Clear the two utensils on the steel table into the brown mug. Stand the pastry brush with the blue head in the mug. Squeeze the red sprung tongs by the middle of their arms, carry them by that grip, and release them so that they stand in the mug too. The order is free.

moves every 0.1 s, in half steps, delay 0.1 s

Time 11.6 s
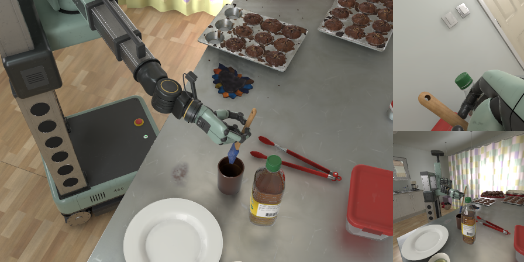C552 R526741434595528517518498402004t518533606i518559607m506545563r490543556e459728474

R492504493
hold
hold
R502498502500500500500
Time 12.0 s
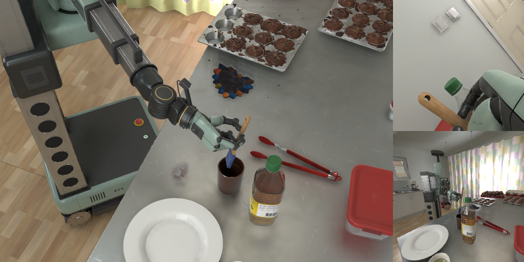C552 R523742431596523514514501401004t518533606i518559607m506545563r490543556e457730473

R502500502
R502508502500500498500
R500520502498500498500
R500534502498500498500
R500546502498500498500
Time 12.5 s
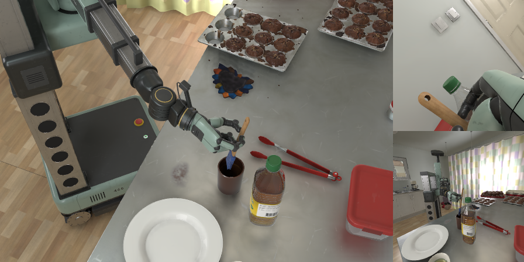C552 R523743431597522514514501401004t518533606i518559607m506545563r490543556e457732473

R502556502
R502562502
R504564502
R506562502
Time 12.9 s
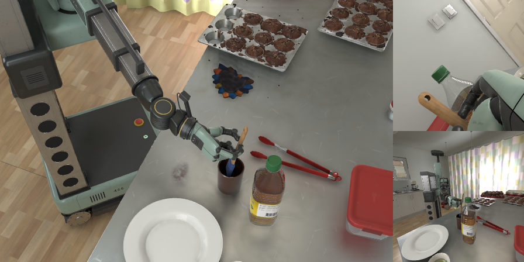C552 R523754431597521514514500401004t518533606i518559607m506545563r490543556e457741473

R510554503
R512548503t499507496
R514540503
R512534503
